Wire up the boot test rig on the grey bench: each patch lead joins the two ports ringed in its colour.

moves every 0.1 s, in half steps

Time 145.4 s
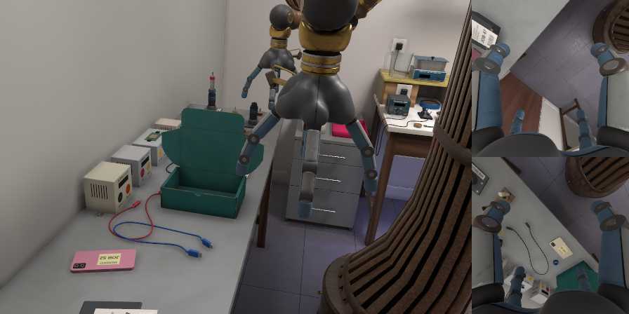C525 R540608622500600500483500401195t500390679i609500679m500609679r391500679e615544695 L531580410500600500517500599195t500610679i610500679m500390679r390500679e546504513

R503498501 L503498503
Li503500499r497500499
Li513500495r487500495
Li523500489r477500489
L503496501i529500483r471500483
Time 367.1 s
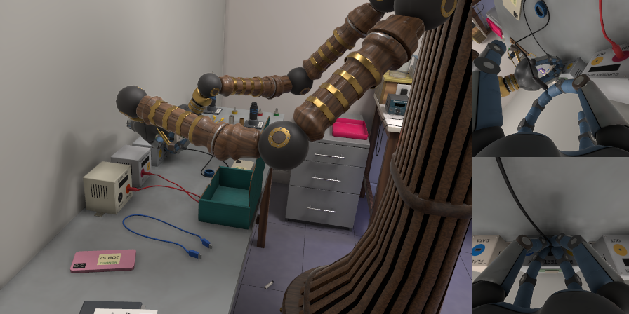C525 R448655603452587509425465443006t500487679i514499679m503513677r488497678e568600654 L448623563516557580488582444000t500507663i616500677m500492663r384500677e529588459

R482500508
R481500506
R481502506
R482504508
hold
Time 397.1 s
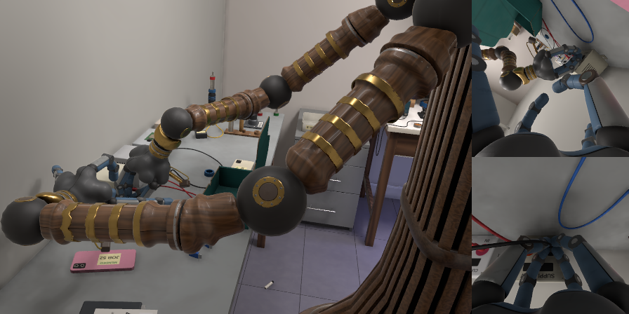C525 R430655510450586510426464443005t500489679i513500678m502514677r488498677e537591579 L433621466526524593484597479017t500519663i646500657m500482663r354500658e516582390

Rt500494498i502500497m498502498r496502499
Rt500487501i511500501m498510502r488503503
Rt500487502i512501502m497512503r486503504
Rt500489502i511501503m497512504r486504505
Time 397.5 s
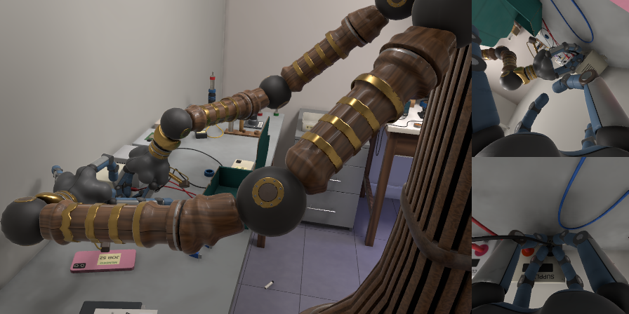C525 R430655510450586510426464443023t500476679i523500679m502518677r481498677e537591579 L433621466526524593485597479017t500519663i646500657m500482663r354500658e517582390

Rt500497500i504501501m497512503r487504503
Rt500501500i499500500m497511503r488504503
Ri498500499m496511503r489504503
Ri499500500r489504504
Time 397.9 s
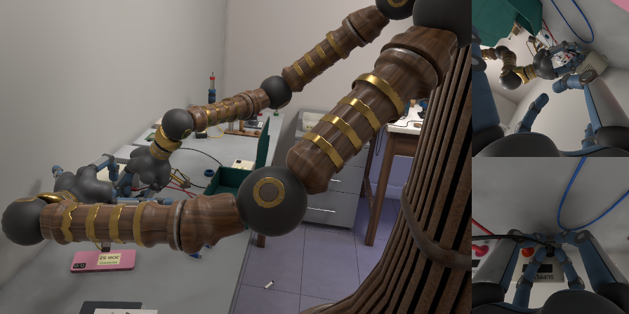C525 R430655510450586510426464443030t500475679i524500679m502525678r477498677e537591579 L433621466526524593484597479017t500519663i646500657m500482663r354500658e517582390

Rm496508503r489505504
hold
Rm495506503
Rr489506504
R494490507
R497478508m495505502r489506504
R499452507m495503502
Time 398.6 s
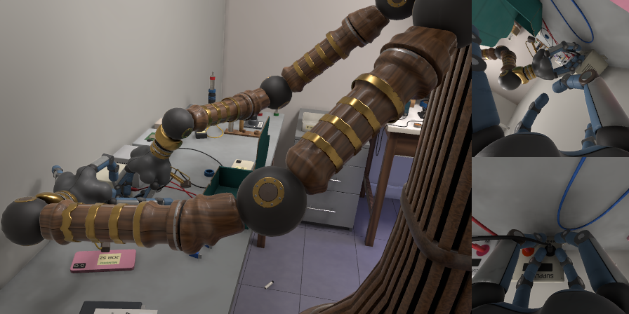C525 R431654510450586510426464443033t500475679i525500679m501528680r475499679e537591579 L433621466526524593485597479017t500519663i646500657m500482663r354500658e516582390

R500422504m494502501r491506504e478472514
R500412504m495500500r492507503
R498424505
R499450503m497500500r497504501
